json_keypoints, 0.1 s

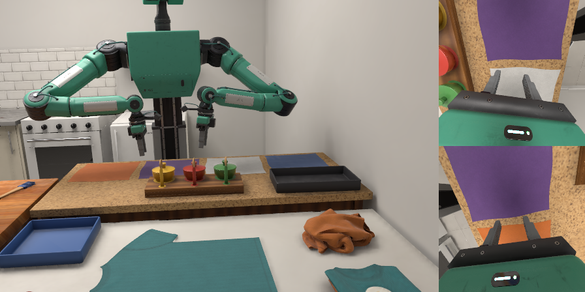R 305 -121 86, 1 9 -100, 100 -9 0, 50. L 352 133 113, 3 -13 -99, -95 30 -7, 50. Base. Camera 1919 -21 503, -96 14 -25, 15 99 -3
{"right": {"points": [303.5, -131.8, 205.1, 270.3, -118.2, 85.4, 339.7, -124.8, 85.7]}, "left": {"points": [348.7, 148.8, 231.9, 318.7, 143.8, 110.6, 385.7, 122.6, 115.3]}, "base": [0.0, 0.0, 0.000]}

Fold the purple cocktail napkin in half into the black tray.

{"right": {"points": [299.1, -123.9, 185.5, 266.1, -111.4, 65.7, 335.5, -117.9, 66.2]}, "left": {"points": [332.6, 129.3, 214.7, 299.0, 121.7, 94.5, 368.7, 111.8, 96.2]}}
